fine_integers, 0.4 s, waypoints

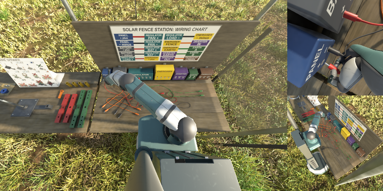R 574 574 67, 40 83 -40, 6 -45 -89, 1, tips 18 35 106, 18 57 109, 6 46 62. Base. Head 0 64. Camera 1 173 899, 44 0 -90, 0 -100 0
57362,57411,6724,-19959,1986,-4487,99,1798,3514,10644,1833,5671,10885,624,4556,6225,0,0,0,12,11159

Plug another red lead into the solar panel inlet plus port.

58194,57556,6773,-20014,1838,-4481,0,2049,5907,9029,2397,3370,9118,626,4554,6233,2,0,-3,12,11157
